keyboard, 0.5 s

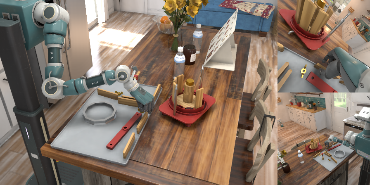R 21 845 1092, 0 100 2, 93 0 -37, 11, tips 15 28 124, 15 65 125, 6 43 74, -10 40 66, -21 39 59. Base. Camera 904, -1 56 83, 100 2 0

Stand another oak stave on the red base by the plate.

> d2 f3 x1
